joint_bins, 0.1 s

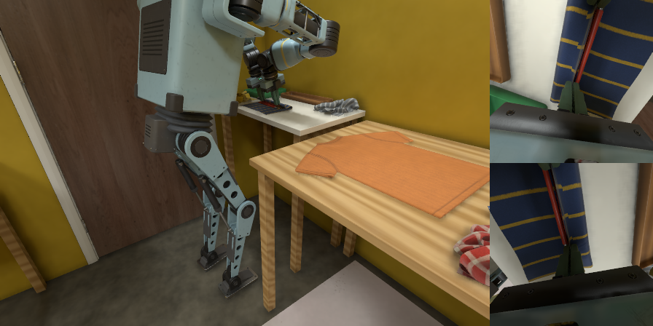R joints 86 9 -101 98 53 -82 13, 409 19 833, 26 -3 -97, 96 -12 26, 2. L joints 119 20 -144 113 60 -41 11, 428 146 833, 25 -3 -97, -96 12 -25, 2. Torso joints 481. Base. Camera -471 -869 1127, 54 72 -44, 78 -62 -6

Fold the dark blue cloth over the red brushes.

128 128 128 128 128 128 128 6 128 128 128 128 128 128 128 7 128 128 128 128
